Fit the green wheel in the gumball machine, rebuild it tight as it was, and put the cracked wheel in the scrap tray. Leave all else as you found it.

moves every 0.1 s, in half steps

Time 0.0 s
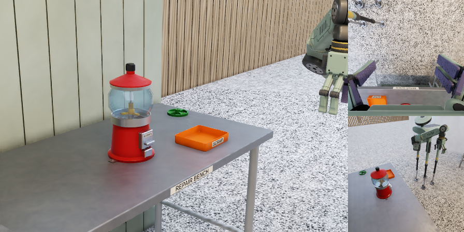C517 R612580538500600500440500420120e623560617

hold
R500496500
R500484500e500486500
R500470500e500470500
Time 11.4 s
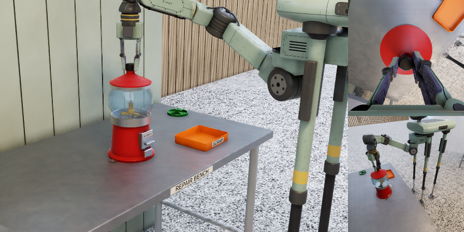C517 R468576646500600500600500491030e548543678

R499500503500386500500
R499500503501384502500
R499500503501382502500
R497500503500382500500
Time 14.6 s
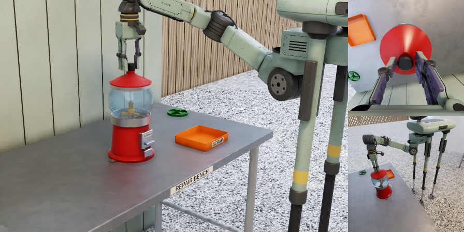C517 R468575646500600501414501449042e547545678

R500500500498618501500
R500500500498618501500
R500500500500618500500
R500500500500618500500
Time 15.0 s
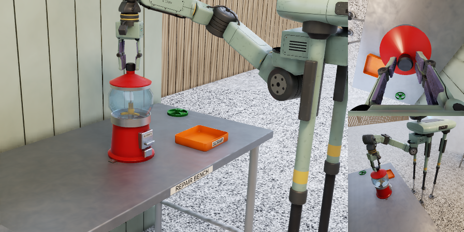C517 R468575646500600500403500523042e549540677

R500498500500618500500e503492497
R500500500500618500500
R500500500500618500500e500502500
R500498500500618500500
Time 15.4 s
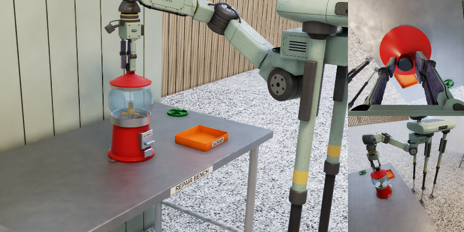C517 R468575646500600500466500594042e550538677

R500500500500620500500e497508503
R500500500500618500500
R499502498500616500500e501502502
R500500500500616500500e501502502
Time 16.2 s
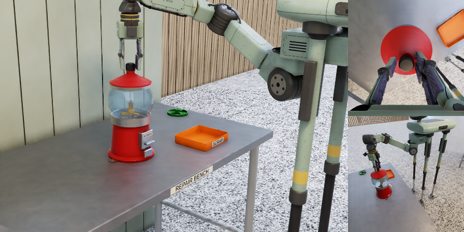C517 R468575646500600500597500525042e550539677

R500500500500610500460
R500500500500576500460
R500498500500532500460
hold
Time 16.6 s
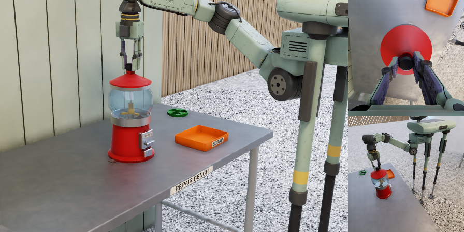C517 R468575646500600500591500460030e551537676

hold
R499500503500450500500
R499500503500402500500
R497500503501382502500
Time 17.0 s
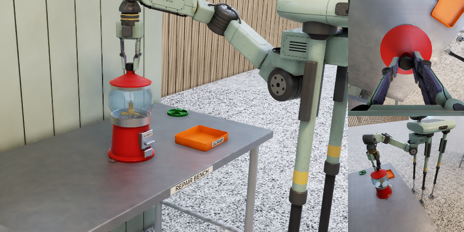C517 R469575646500600500600500493029e550539677

R497500503501382502500
R497500503501380502500e484530508
R497500503501380502500
R497500503501378502500
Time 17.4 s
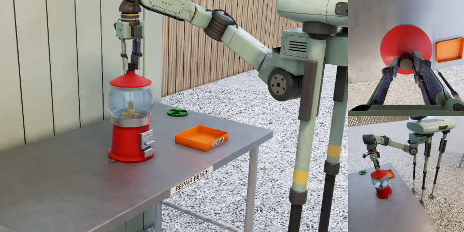C517 R469575646500600500569500573029e547545679

R495500504501380502500
R494500502501382502500
R494500502500378500500e497502499
R494500502500376500500
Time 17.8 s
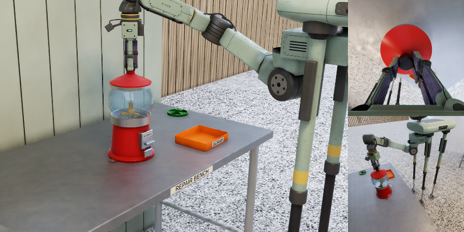C517 R469575646501600500487500599029e545548679

R494500502499378503500
R494500502498382501500e504496499
R494500500498380501500
R494500500498378501500
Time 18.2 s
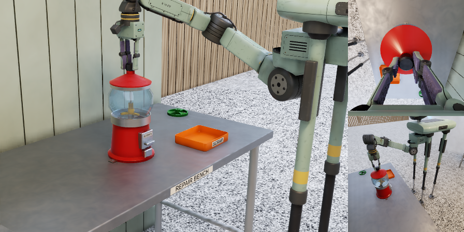C517 R469575646501600500415500552029e545548679

R496500499498380501500e502496499
R496500499498380501500
R496500499498380501500
R496500499500378500500e501494497
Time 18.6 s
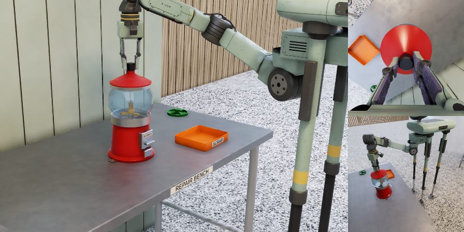C517 R469575646500600501403500477029e545549679

R496500499500380500500
R497500499500380500500
R497500499500378500500e499496498
R497500499500378500500
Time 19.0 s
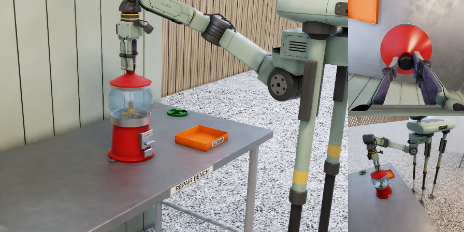C517 R468575646500600500467500406029e546548679

R497500499500388500513e496504499
R498500501500430500500
R498500501500476500500
hold
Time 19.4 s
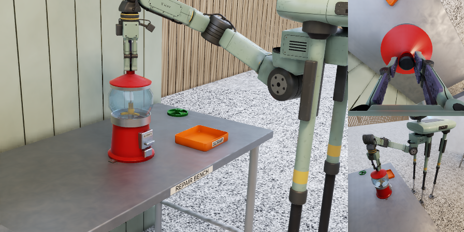C517 R468575646500600500520500402040e545549679

hold
hold
R500500500500508500500
R500500500500548500500
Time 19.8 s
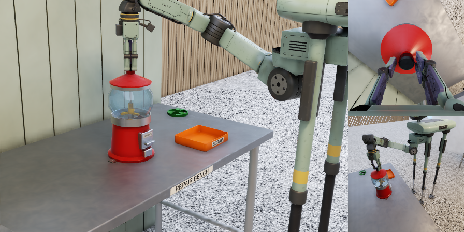C517 R468575646500600500517500402042e545549679

R500500500500592500500
R500500500500612500500
R500500500500616500500
R500500500500616500500
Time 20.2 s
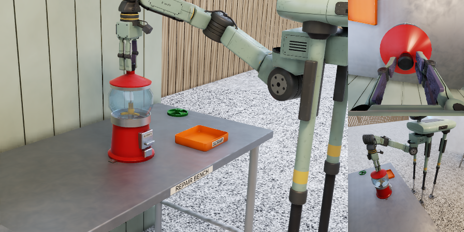C517 R468575646500600501444500417042e547545678

R500500500498618501500
R501500502498618501500
R500500500500618500500
R500500500500620500500
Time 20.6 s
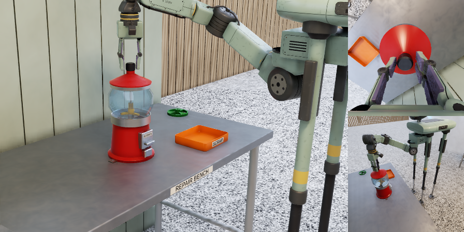C517 R468575646500600500400500492042e549540677

R500498500500616500500e505490496
R502498499498618501500
R500500500498618501500e501502502
R500500500500618500500
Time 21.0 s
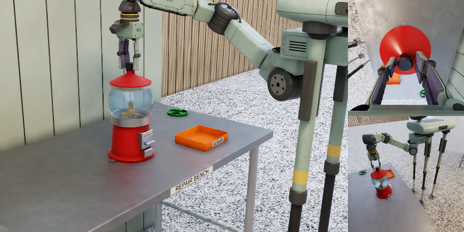C517 R468575646500600500430500571042e550538677

R500502500500618500500e498502501
R500500500500614500500e499504503
R500500500500618500500e497508503
R500500500500616500500e498502501
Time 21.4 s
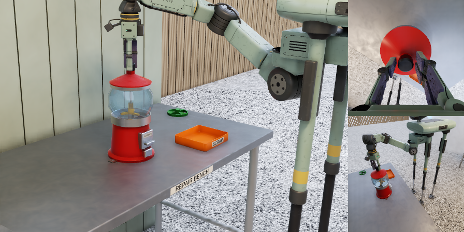C517 R468575646500600500510500600042e550539677

R500500500500620500500e504496499
R500500500500618500500e500500500
R500500500500616500500
R500500500500616500500e498502501
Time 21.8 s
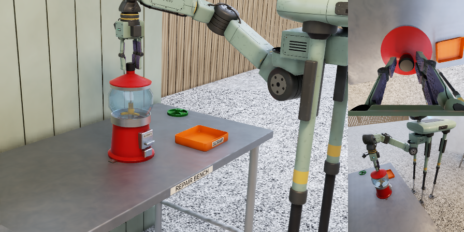C517 R468575646500600500584500554042e550538677

R500498500500616500500
R498500501498618501500e498504501
R500500500500610500460e498504501
R500502500500574500460
